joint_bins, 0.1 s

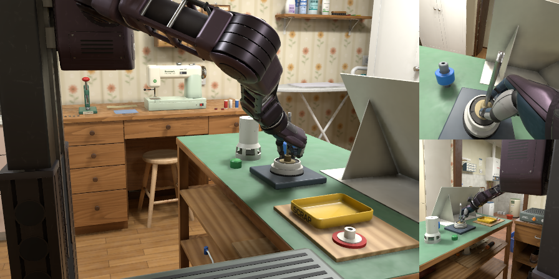R joints 67 45 -105 108 13 -46 120, 497 -72 64, 8 46 -88, 98 -18 0, 6, tips 13 26 105, 13 52 106, 5 37 62, -8 34 56, -18 33 50. Torso joints 772. Base. Camera 93 -977 334, 21 95 -23, 98 -21 0

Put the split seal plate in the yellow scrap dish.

128 128 128 128 128 128 128 0 128 131 127 128 125 127 128 128 126 128 128 127 128 128 127 128 128 128 128
